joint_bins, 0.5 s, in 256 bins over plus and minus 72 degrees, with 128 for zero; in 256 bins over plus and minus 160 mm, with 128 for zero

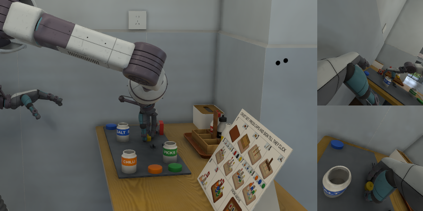R joints 81 55 -97 103 44 -36 41, 668 -215 30, -1 0 -100, 89 46 -1, 37, tips 22 29 153, 33 85 155, 9 87 154. L joints -27 30 -5 134 82 -10 -2, 372 115 137, 35 -85 -38, -92 -25 -29, 119, tips 21 14 152, 30 -130 154, 6 -130 154. Torso joints 532. Base. Camera -662 -1641 672, 68 69 -25, 72 -70 2

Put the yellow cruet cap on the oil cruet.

128 128 128 128 128 129 128 25 128 132 128 128 122 128 128 122 128 128 128 128 128 128 128 128 255 128 128 128 128 128 128 128 128 128 128 128 128 128
